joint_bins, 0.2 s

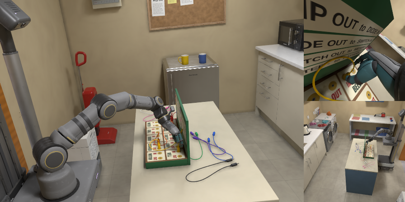R joints -35 59 13 57 127 -75 -50, 550 284 93, 19 8 -98, 42 -91 1, 23, tips 12 19 105, 13 72 105, 5 37 63. Torso joints 543. Base. Camera 461 -809 756, -2 93 -37, 100 -2 -9

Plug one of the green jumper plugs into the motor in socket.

132 106 127 153 122 128 120 57 128 129 128 128 127 128 128 128 128 128 128 128 128
